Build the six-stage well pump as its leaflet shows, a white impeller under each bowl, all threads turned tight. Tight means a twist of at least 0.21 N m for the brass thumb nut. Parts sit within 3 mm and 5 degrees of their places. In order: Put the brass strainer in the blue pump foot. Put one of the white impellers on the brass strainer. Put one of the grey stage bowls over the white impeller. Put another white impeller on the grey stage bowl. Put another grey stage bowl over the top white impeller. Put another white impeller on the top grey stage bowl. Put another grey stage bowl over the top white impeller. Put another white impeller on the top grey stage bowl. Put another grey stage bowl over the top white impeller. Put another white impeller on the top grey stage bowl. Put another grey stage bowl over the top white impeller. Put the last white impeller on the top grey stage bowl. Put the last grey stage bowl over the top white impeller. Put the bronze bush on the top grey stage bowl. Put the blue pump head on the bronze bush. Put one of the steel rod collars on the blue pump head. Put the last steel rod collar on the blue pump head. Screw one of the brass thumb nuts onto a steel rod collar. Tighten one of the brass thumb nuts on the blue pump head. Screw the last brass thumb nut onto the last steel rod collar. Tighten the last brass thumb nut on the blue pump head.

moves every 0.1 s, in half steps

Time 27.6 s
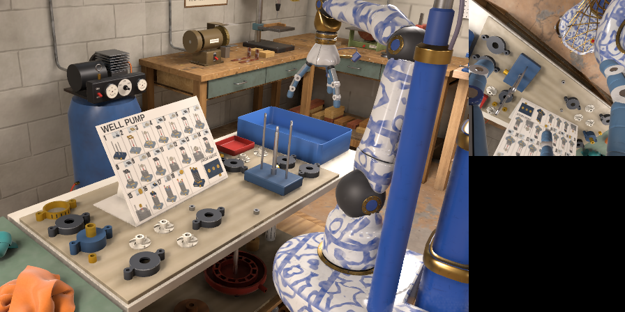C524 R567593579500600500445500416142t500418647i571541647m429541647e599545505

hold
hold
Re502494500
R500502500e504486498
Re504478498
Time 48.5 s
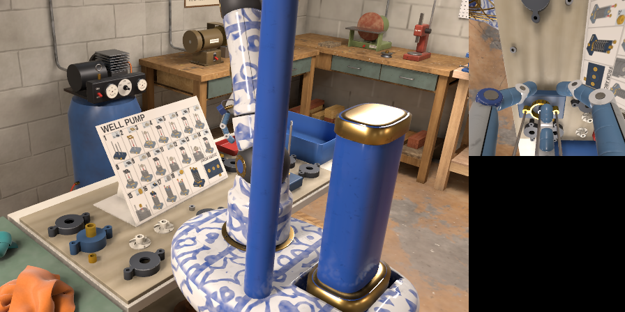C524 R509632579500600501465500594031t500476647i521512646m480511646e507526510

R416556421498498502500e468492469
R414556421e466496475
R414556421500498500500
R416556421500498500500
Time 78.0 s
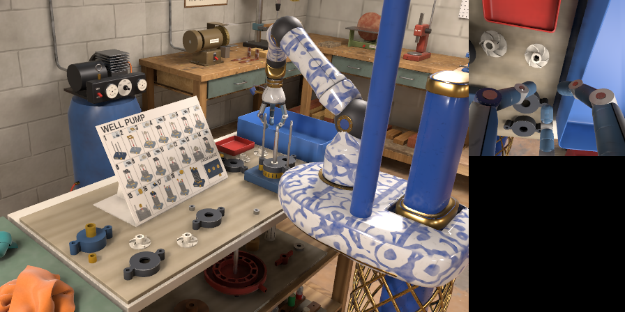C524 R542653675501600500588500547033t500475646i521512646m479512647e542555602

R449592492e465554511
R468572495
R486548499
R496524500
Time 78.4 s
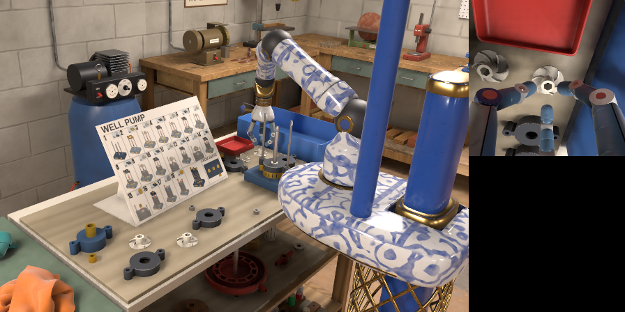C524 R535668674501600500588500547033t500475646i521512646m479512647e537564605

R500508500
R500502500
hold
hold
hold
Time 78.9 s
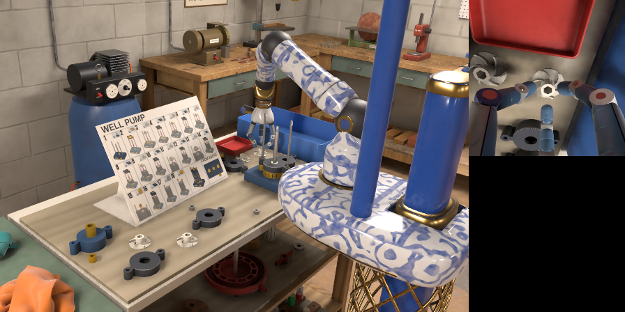C524 R535670674500600500588500547033t500475646i521512646m479512647e537565605

R502508500
R502518500
R502520500
R502516502500500502500t500502501i499499501m503498500
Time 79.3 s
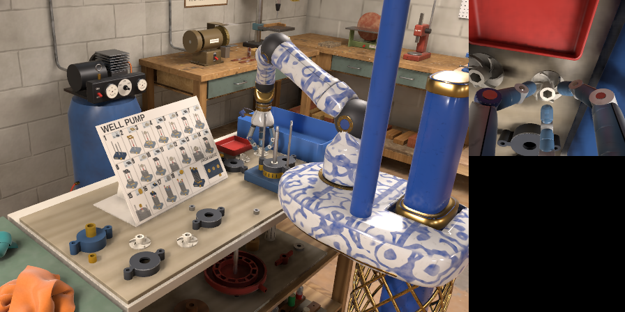C524 R535673674500600500588500547033t500475646i521512646m479512647e537566606

R502512502t500504501i497498501m505497500
R502508500t500504500i496497500
R500504500t500506500i495497500m505497500
Rt500502499i498499499m502499499
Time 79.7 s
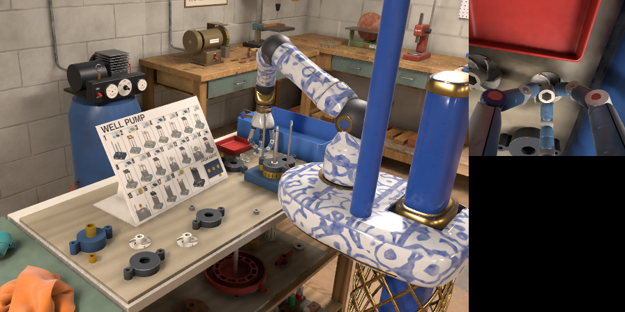C524 R535675675499600500588500547023t500481647i517510647m484509647e537567607

Rt500504499i495497498m505497498
hold
R500496498t500504498
R500480500t500504499
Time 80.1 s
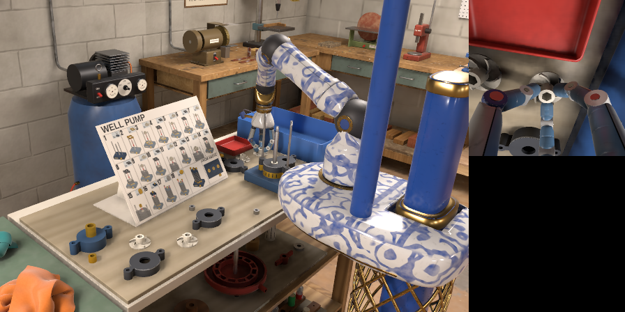C524 R535674674499600500588501547021t500482646i516509646m485509646e537567607

R502460498
R503430488500498500500t500503499
R504404476500494500500
R506390454498488500500
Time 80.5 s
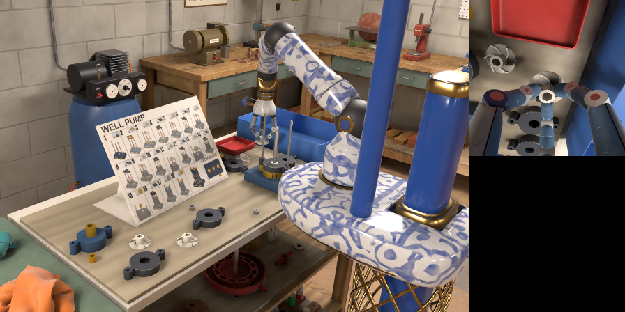C524 R536659671499600500587501550020t500482646i516509646m485509646e539558602

R509388439498484498500
R510386431498482498500
R510386429498482498500e527416418
R512388427498482500500e535422417
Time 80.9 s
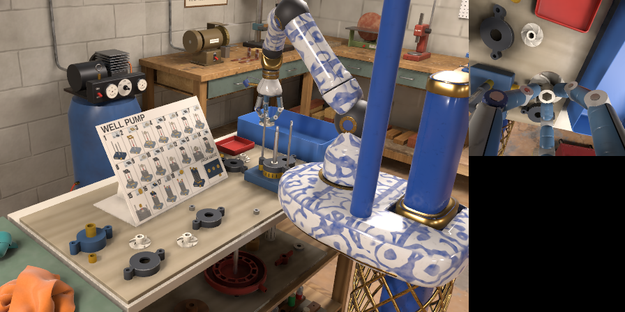C524 R538636657499600501580500560020t500482646i516509646m485509646e544539586

R512390423498482500500
R513400411498482498500
R514414399496484498500
R517434387496484498500
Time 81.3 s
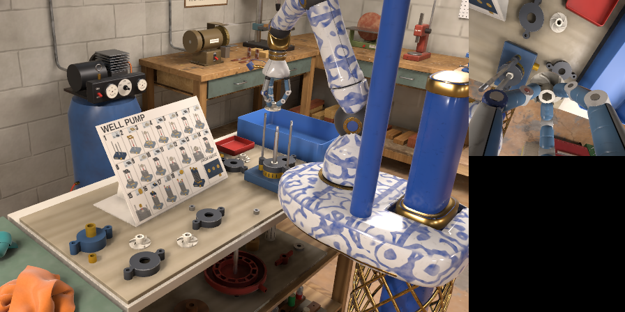C524 R541616638499600501572500569020t500482646i516509646m485509646e557524567

R520456381498486498500
R518476381498490498500
R515490391496494498500
R513496421496496498500
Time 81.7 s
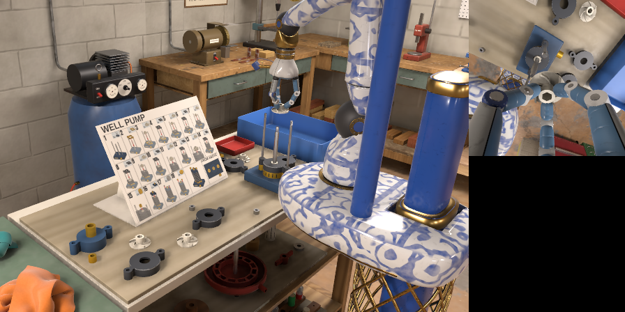C524 R545612615500600501567500574020t500482646i516509646m485509646e584516554

R508498449498496500500
R504500472498498500500
R501500488
hold
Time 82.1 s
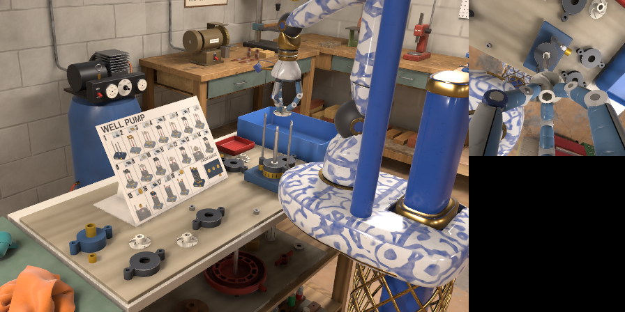C524 R545612610500600500566500575020t500482646i516509646m485509646e594516553

hold
hold
R494518500
R488536501
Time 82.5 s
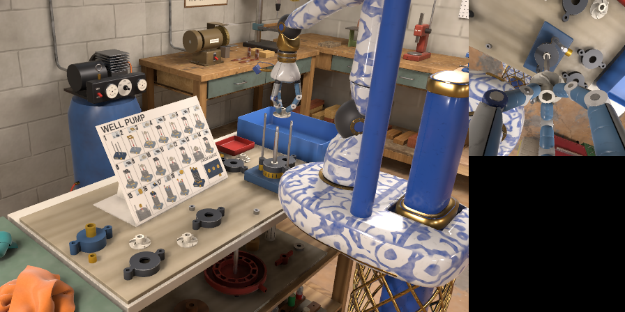C524 R545614610500600500566500575020t500482646i516509646m485509646e592516553

R486550501
R488554501
R492548501
R498538502
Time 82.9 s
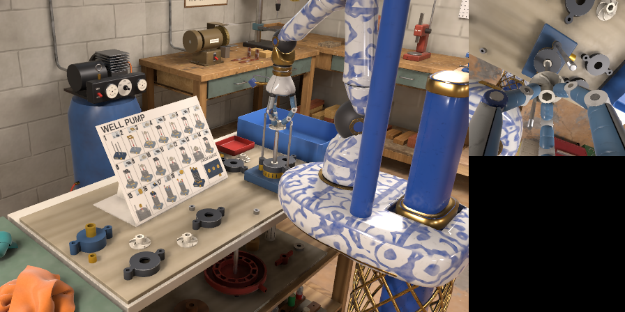C524 R542624610500600499566500575020t500482646i516509646m485509646e580516554

R500520500
R500506500
R500500500
hold
hold
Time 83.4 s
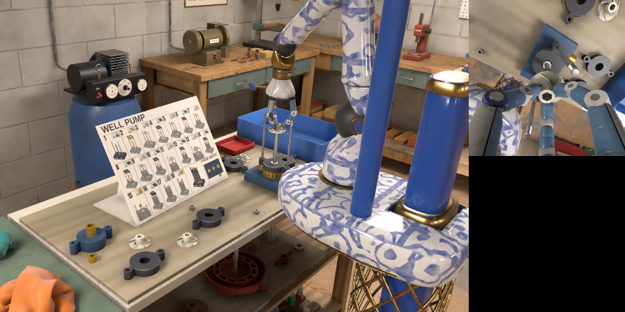C524 R542626610500600500566500575020t500482646i516509646m485509646e578516555

R500504500
R500508500
R500512500
R500510500500498500500
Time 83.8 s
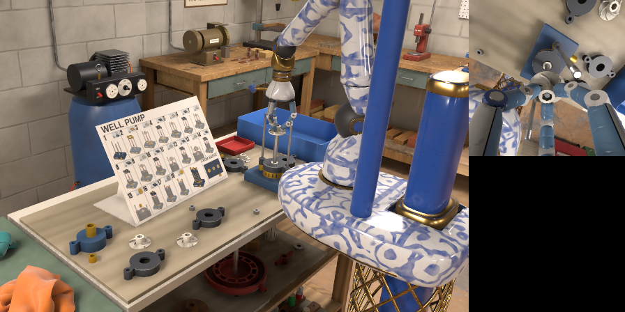C524 R542628610500600500566500575020t500482646i516509646m485509646e576516555

R500510500
R500510500
hold
R500502500
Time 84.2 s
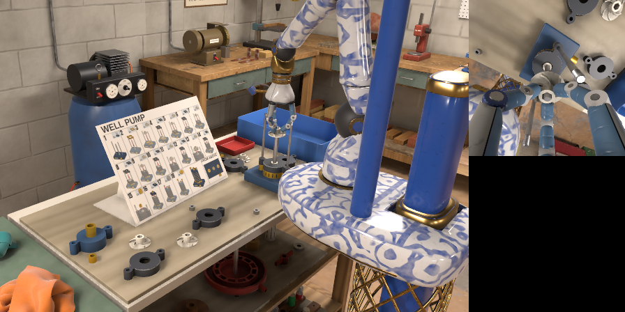C524 R542630610500600500566500575020t500482646i516509646m485509646e574517555

hold
hold
R500516500
R500534500
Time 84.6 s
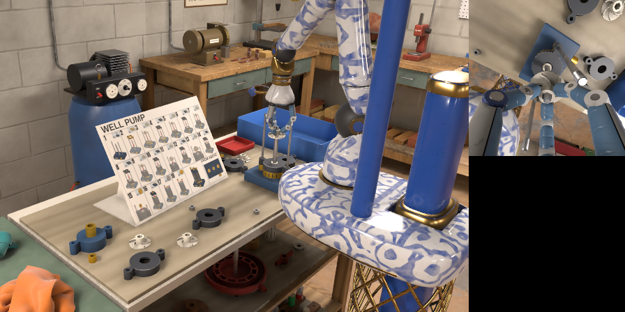C524 R543632610500600500566500575020t500482646i516509646m485509646e573517555

R500556500
R498570500
R500572500
R500564498
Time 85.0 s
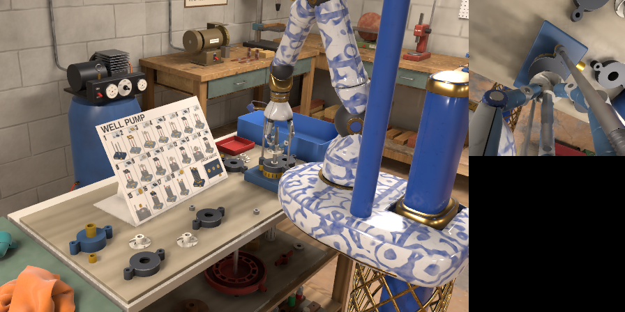C524 R542644610500600499566500575020t500482646i516510646m485509646e560521560

R500546498
R500528498i498498499m503498499
R500514500t500501500i499499500m501499500
Rt500499500i501500500m499500500
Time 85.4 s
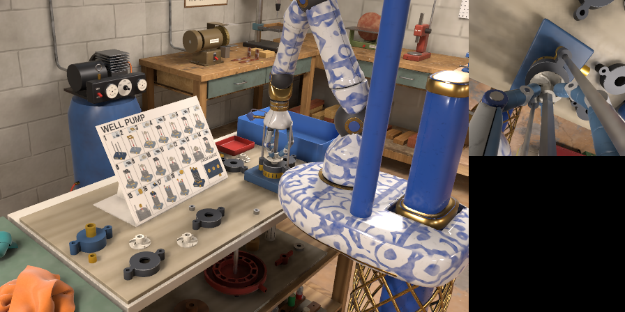C524 R542652610500600500566500575021t500482646i516510647m484509647e555524563

R500498500t500498500i501501500m499501500
R500492500t500498500i502501500m498501500
Rt500497500i502501500m498501500
Rt500495500i504502500m495502500
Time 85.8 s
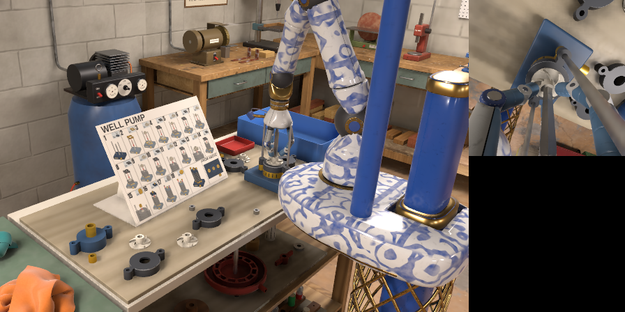C524 R542651610500600500566500575026t500479646i518511647m482511647e556523563

Rm496502500
hold
R500496500
R500482500
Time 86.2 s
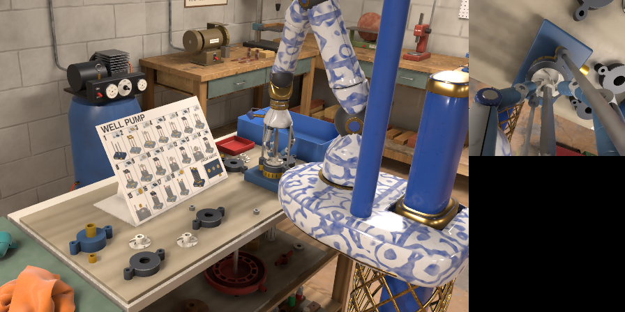C524 R542650610500600500566500575033t500475646i521512647m479512647e556523563

R500460500t500497500i502501500m497501500
R500432500t500492500i507504500m493504500
R500406500t500487500i512507500m488507500
R500388498t500483500i515509500m485509500
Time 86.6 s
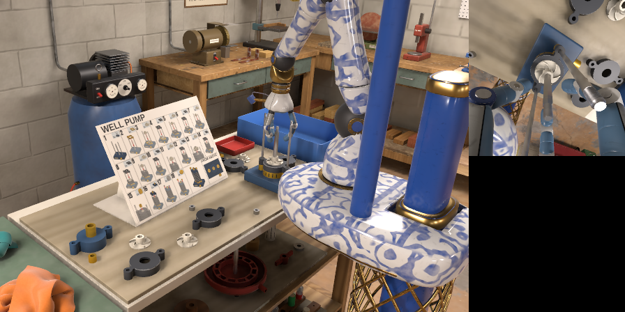C524 R542634610499600500566500575051t500466647i529517647m471517647e567518557

R502380500t500482500i517509500m484510500
R506386504500498498500t500485500i514508500m486508500
R509402507500494498500
R525432516498480498500
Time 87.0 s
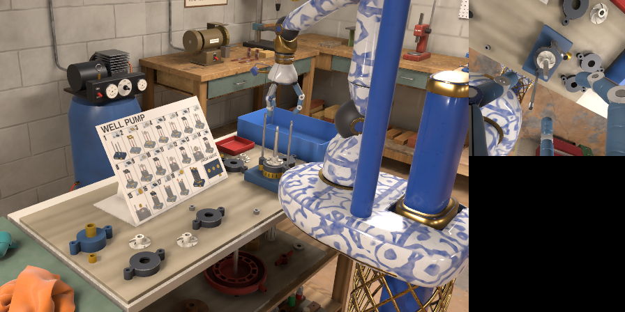C524 R543614611499600501564500577084t500449647i543525647m457525647e590516554

R542464530498464498500
R553498539498448498500
R557522539500436498500e489500509
R555544537500432500500e465500509
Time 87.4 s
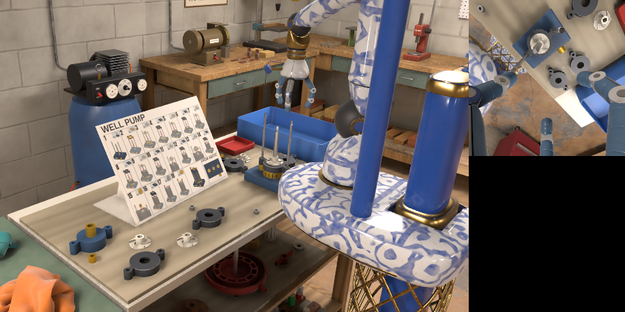C524 R555613619500600500528500596088t500448647i545526647m455526647e591516554

R547556532500430500500
R544560532500430498500
R544562532502430498500
R546564532502430500500
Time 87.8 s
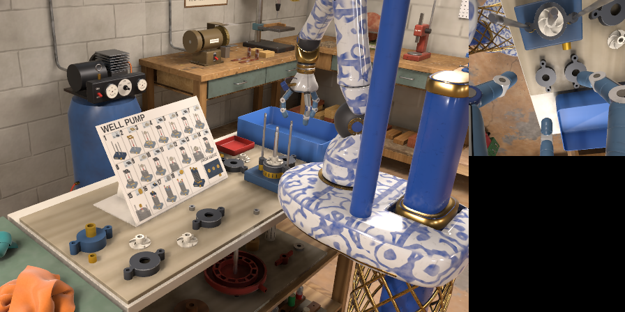C524 R563624624500600500485500599088t500448647i545526647m455526647e573517557

R546566530500430500500
R544576530500430500500
R542590530502432500500
R536604525502442500500
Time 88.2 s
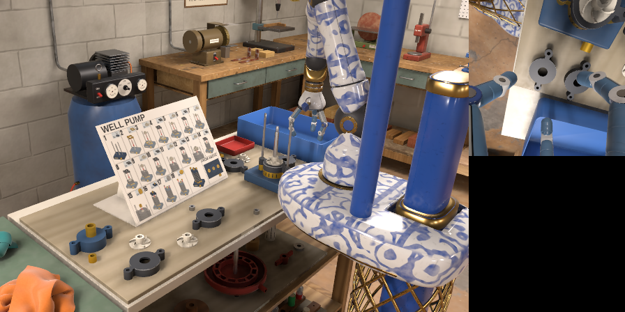C524 R572641631500600499440501580088t500448647i545526647m455526647e563523572

R529614518502456500500
R515614509502474500500
R506600502502488502500
R500572500e497538556
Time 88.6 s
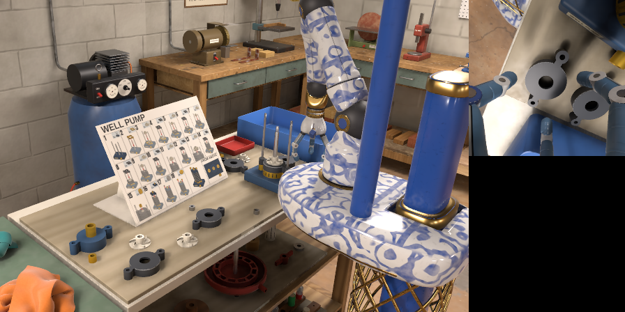C524 R576664633500600499425501566088t500448647i545526647m455526647e561533591

R498546500e497526534
R498524500502500500500e501512516
hold
hold
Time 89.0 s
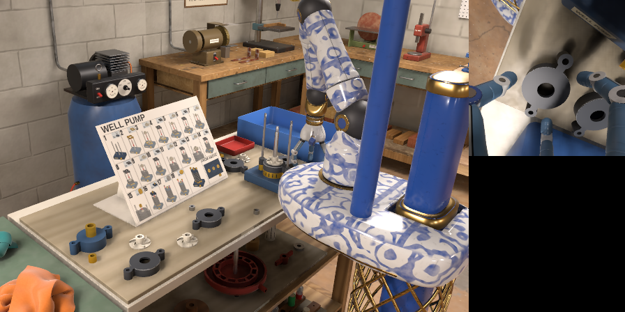C524 R576670633500600500424500565088t500448647i545526647m455526647e560537596

R498500500
hold
hold
R502508502
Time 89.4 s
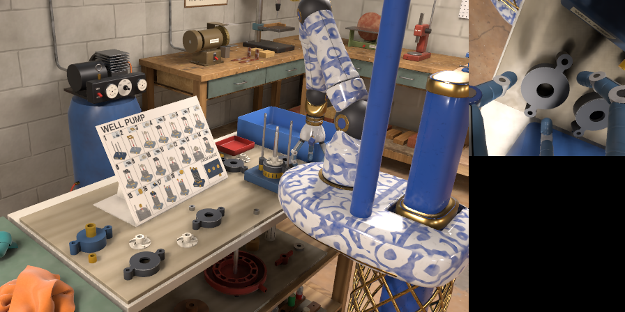C524 R576670633500600500424500565088t500448647i545526647m455526647e560537596

R502518502
R504520500500502500500
R502516500t500503500i498499500m502499500
R502512500t500509500i493496500m507496500
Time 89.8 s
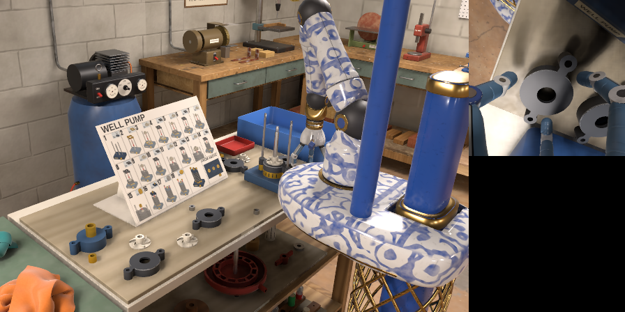C524 R577674634500600500425500566088t500449647i545526647m455526647e561539599

R500510500t500512500i490494500m510494500
Rt500512500i490494500m510494500
Rt500502499i498498499m503499499
Rt500506499i492495498m509495498
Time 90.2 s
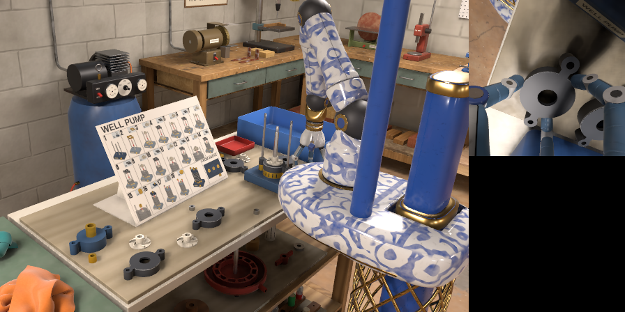C524 R577675634500600500425500566071t500457647i538522647m462522647e561540600

Rt500511497i486492496m515491496
R502496500t500514497i483491495m517489495
R502482500i484491496
R500462500500502500500i484492496
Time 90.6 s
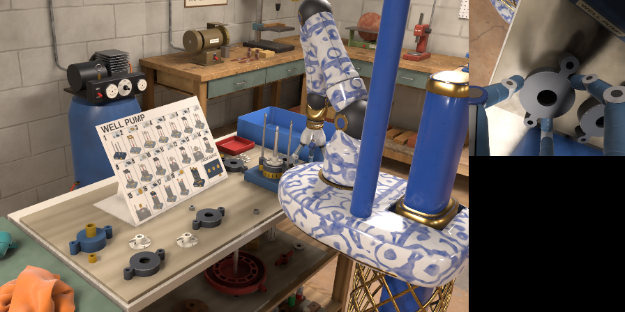C524 R577673634500600500425500566068t500458646i536521646m463521646e561539599

R492434495500512500500m516490496
R485414493500526500500
R475406486500544500500
R470410479498558500500
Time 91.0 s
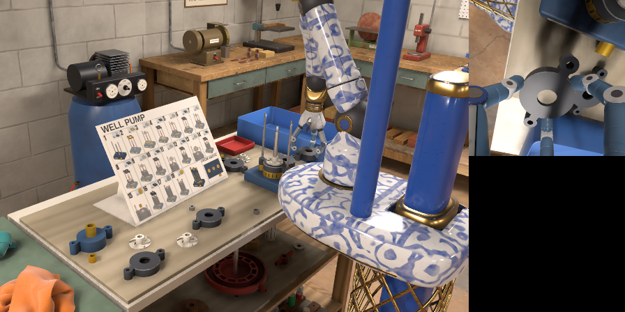C524 R573656632499600501442499581068t500459646i536521646m463521646e559530585

R464414477498568500500
R462414477498570498500e487470413
R464414477498570498500e495474415
R462414477500572500500e509476418
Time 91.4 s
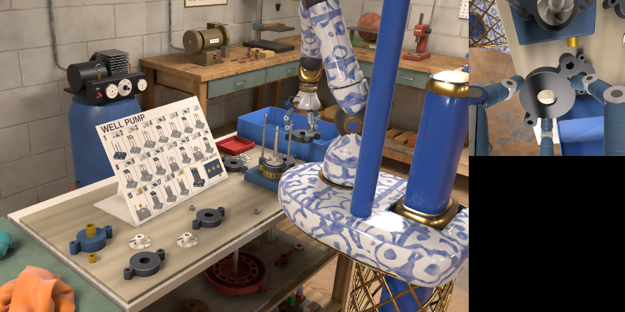C524 R566638627500600500488500599068t500459646i536521646m463521646e558523567

R462414477500572500500
R462414477498570500500
R460414477498570500500e502494430
R458418472498568500500
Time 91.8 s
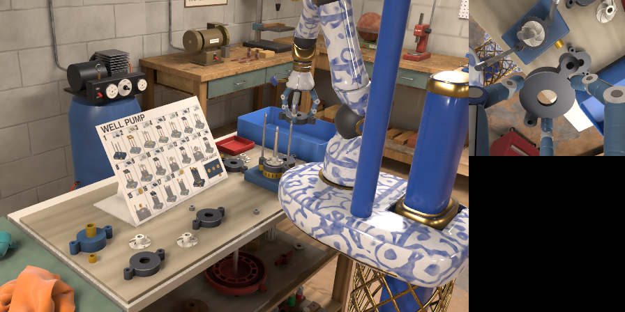C524 R558620622499600501537500593068t500459646i536521646m463521646e561520551

R445430465500562498500
R435448460500552498500
R443470465498534500500m515489496
R460488475498518502500
